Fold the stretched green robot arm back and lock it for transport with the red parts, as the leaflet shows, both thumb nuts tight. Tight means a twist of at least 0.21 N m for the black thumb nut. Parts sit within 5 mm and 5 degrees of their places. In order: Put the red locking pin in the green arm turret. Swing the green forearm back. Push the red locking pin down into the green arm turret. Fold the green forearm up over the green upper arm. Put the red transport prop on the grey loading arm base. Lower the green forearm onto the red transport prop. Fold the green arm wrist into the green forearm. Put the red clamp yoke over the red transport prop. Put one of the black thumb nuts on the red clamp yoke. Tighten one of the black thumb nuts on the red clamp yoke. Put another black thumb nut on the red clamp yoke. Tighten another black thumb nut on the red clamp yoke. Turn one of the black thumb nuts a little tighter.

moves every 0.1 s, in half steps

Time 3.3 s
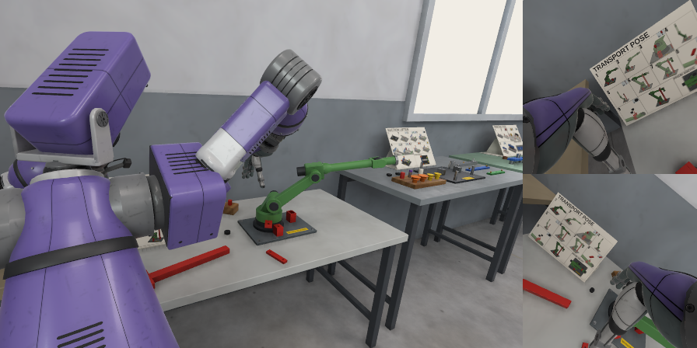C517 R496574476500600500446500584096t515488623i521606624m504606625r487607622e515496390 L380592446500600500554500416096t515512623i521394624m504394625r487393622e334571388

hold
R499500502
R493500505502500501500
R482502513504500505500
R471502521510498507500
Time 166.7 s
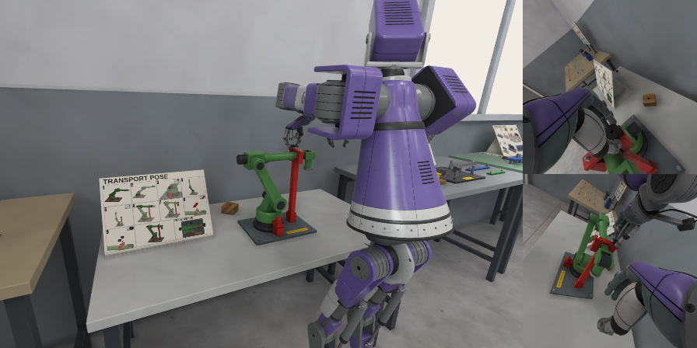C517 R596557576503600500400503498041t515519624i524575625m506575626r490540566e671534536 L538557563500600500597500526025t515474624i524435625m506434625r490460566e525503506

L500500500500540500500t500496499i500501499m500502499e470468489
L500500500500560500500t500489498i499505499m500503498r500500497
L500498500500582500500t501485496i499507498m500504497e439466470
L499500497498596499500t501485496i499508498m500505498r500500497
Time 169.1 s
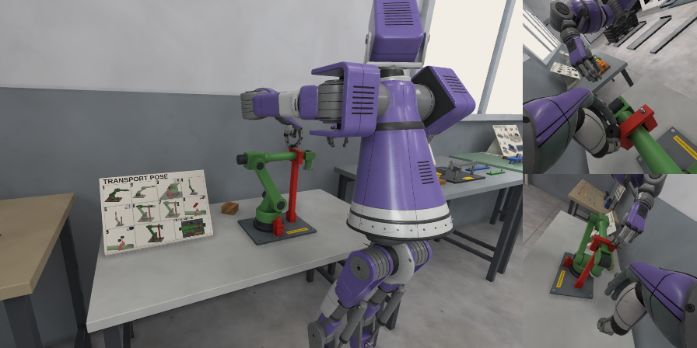C517 R596557576503600500400503498041t515519624i524575625m506575626r490540566e671534536 L538557563501600500405501470020t516472624i524436625m506437624r489457556e495511488

L498500499500494500500t500501500i500499500m500499500
L498500499500482500500i500498500m500498500
L498500499501468503500t500501500i500498500m500498500
L500500500501446503500t500502500i500497500m500497500
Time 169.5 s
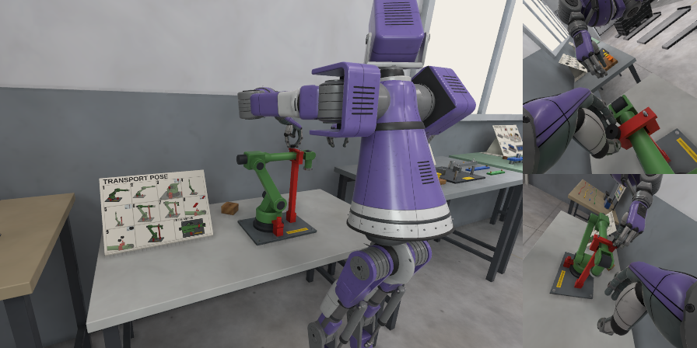C517 R596557576503600500400503498041t515519624i524575625m506575626r490540566e671534536 L538557563500600500411500455025t515474624i524433625m506435625r489457556e492511486

L500500500500426500500t500503500i500497500m500497500
L501500498501416498500i500498500
L501498498501414498500t500501500m500497500r501502503e479456475
L503500499500414500500t500501500i500499500r501501505e492472489
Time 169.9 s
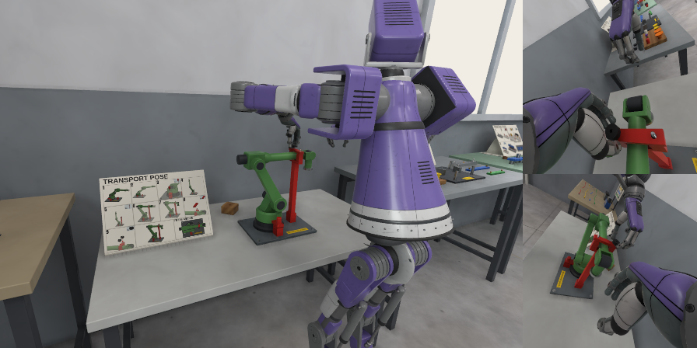C517 R596557576503600500400503498041t515519624i524575625m506575626r490540566e671534536 L538557563500600500451500413030t515476624i524431625m506431625r490458557e486505480

L503500499500412500500m500498500r500501505
L502500501501422498500i500499500r500501506
L499498502503454499500r500501505
L499500502r500501504
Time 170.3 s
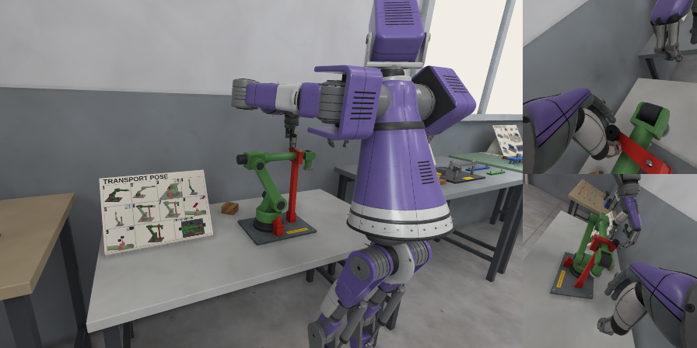C517 R596557576503600500400503498041t515519624i524575625m506575626r490540566e671534536 L538557563500600500492500400032t515477624i524430625m506430625r490459564e487503481

hold
L500500500
Lr500500501
hold
L501500498
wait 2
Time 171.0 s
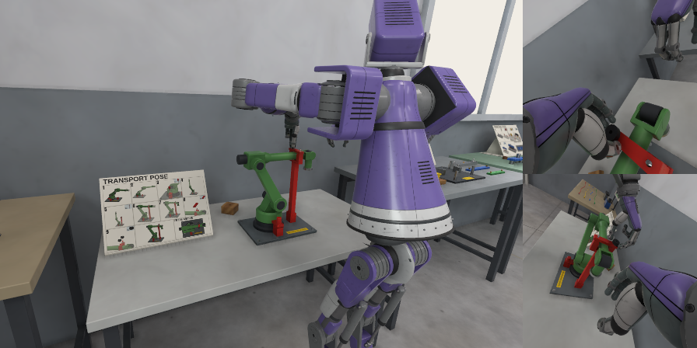C517 R596557576503600500400503498041t515519624i524575625m506575626r490540566e671534536 L538557563500600500492500400032t515477624i524430625m506430625r490459566e487503481

L500500500500502500500i500501500m500501500
L500500500500504500500t500496500i500505500m500504500
L500500500500512500500
L500500500500524500500i500505500m500504500
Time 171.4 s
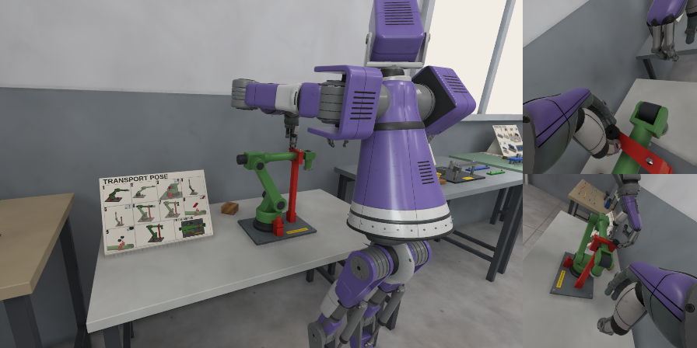C517 R596557576503600500400503498041t515519624i524575625m506575626r490540566e671534536 L539557563500600500486500401025t515473624i524434625m506433625r490459566e487503480

L498500499498542499500t500497500i500505500m500504500
L498500499498562499500m500504500
L500500500500574500500t500500501i499500500m500499500
L500500500500576500500t500496499i499504499m500502499r500500499
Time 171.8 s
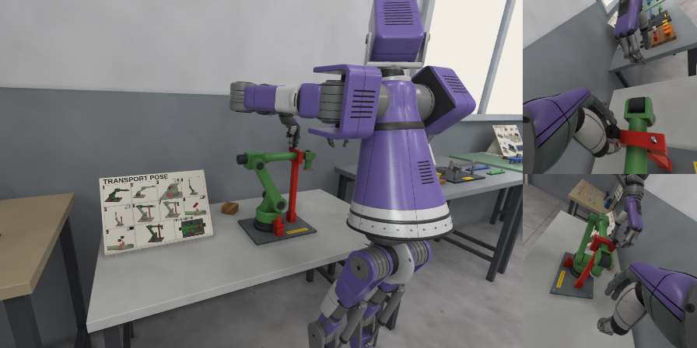C517 R596557576503600500400503498041t515519624i524575625m506575626r490540566e671534536 L538557563500600500445500417024t516473625i524435626m506434625r490459566e486505479

L500500500501552498500t500488497i498507498m500505498r500500497
L500500500503522499500t501483495i499510497m500508497
Lt500485495r500500497
Lt500484495i499510497m500507498r500500497
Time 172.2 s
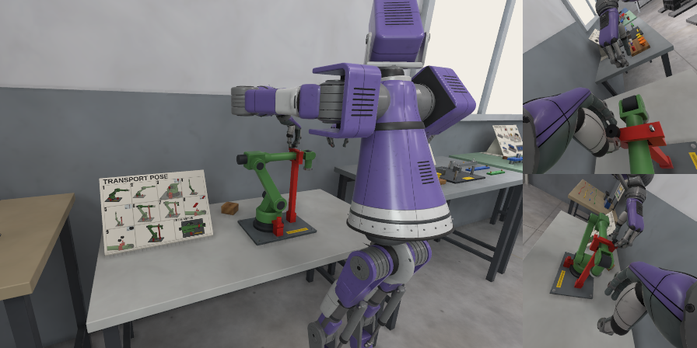C517 R596557576503600500400503498041t515519624i524575625m506575626r490540566e671534536 L538557563500600501432501427020t516471624i524436625m506436625r490459563e487508480

L500500500500504500500
L500500500499526502500r500500497
L500500500499546502500r500499497
L500500500498538499500
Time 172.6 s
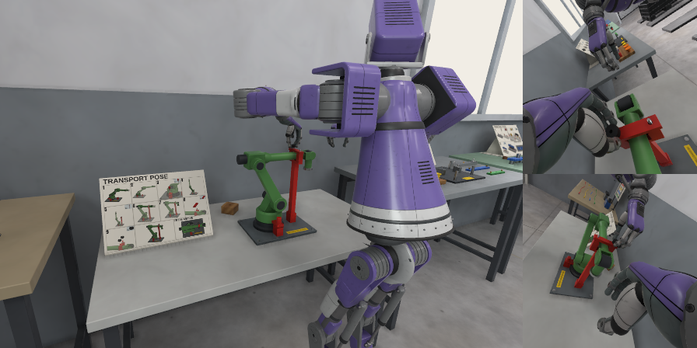C517 R596557576503600500400503498041t515519624i524575625m506575626r490540566e671534536 L538557563500600500419500442020t517471624i524436625m506437625r490459559e489510482

Lt498485495r500499497
L501498498500504500500
hold
Lr500499499
Lt498488497i499507498m500505498
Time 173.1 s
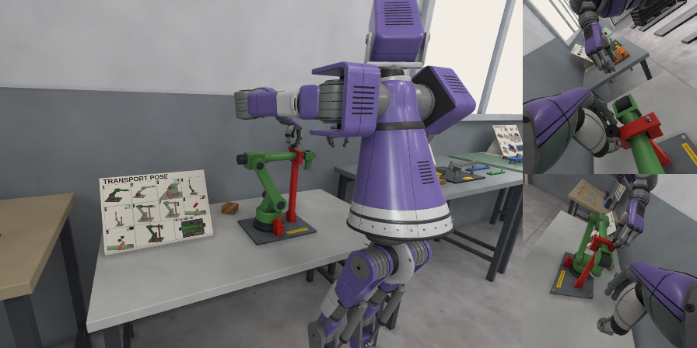C517 R596557576503600500400503498041t515519624i524575625m506575626r490540566e671534536 L538557563500600500417500445020t517471624i524436625m506437625r490458556e490511483

L501500498500492500500t499496499i500502499m500502499
L501500498500484500500t500501500i500499500m500499500r500501501
L500500500500470500500t500501500i500498500m500498500
L500500500500462500500t500501500i500498500m500498500
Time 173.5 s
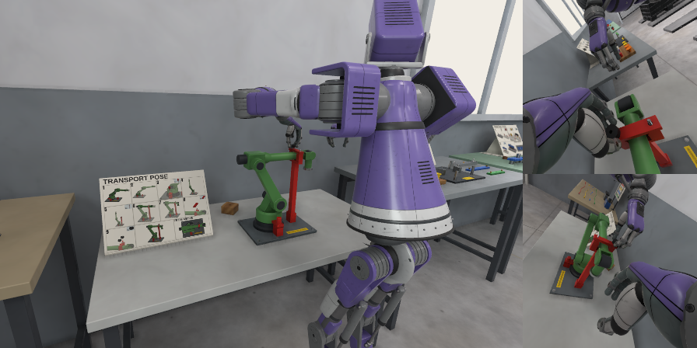C517 R596557576503600500400503498041t515519624i524575625m506575626r490540566e671534536 L538557563500600500424500435023t517473624i524435625m506435625r490458557e488510482

L500500500500466500500t500502500i500497500m500498500e489480487
L500494500500478500500t500505500i500493500m500494500r500500501
L500466500500490500500t500507500i500493500m500493500r500501505
L500440500t499504500r500501505
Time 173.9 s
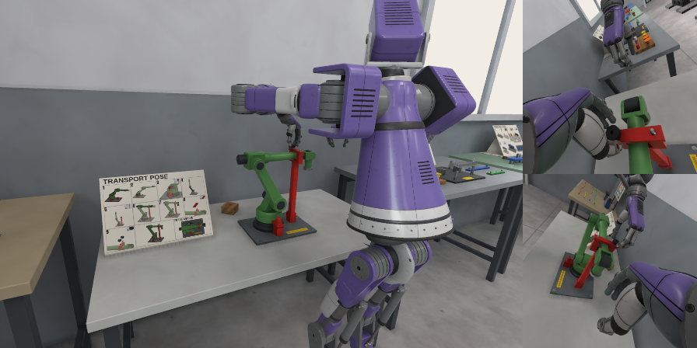C517 R596557576503600500400503498041t515519624i524575625m506575626r490540566e671534536 L538555563500600500436500423034t516478624i524429625m506429625r490459558e487506480

L500452500t499502500i499498500r500501506
L500480500r500500504
Lr500500503
L500500500r500500502
